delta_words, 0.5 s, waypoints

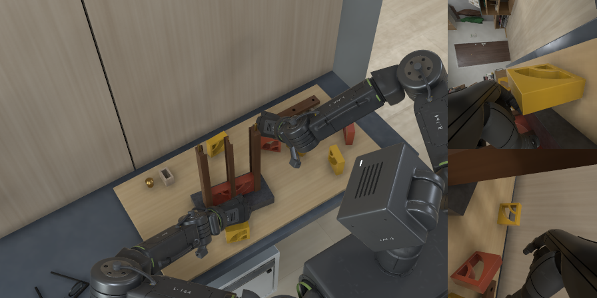R 66 1180 934, 17 75 64, -97 0 25, 51, tips 13 -4 104, 12 82 105, 5 37 62, -8 34 56, -18 33 50. L -32 1247 737, -4 64 76, -100 0 -5, 22, tips 12 -16 105, 12 -63 106, 5 -36 62, -9 -34 55, -18 -33 50. Base. Camera 1304, -4 80 59, 100 5 0

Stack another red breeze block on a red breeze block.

R left 1 down 5 away 1 tipaway 0 open 1t500500500i500500500m500500500r500500500l500500500 L right 8 up 9 near 21 tipaway 0 close 1t500499500i500500500m500500500r500500499l500500500 B500500500
